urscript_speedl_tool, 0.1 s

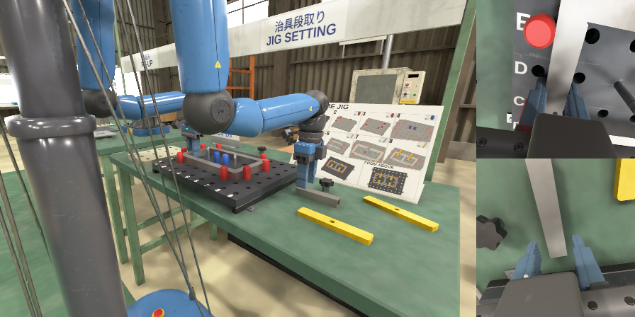R 202 256 621, 0 100 0, -67 0 -74, 42. L -188 249 909, -1 100 -1, 72 0 -69, 25. Base. Camera 306, 0 29 96, 100 0 0

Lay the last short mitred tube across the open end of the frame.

speedl(in_tool([0.000, 0.000, 0.000, 0.00, 0.00, 0.00]), a=5) # right
rq_move(142) # right
speedl(in_tool([-0.010, 0.000, 0.010, 0.01, -0.09, 0.00]), a=5) # left
rq_move(142) # left
set_base([0.000, 0.000, 0.00])
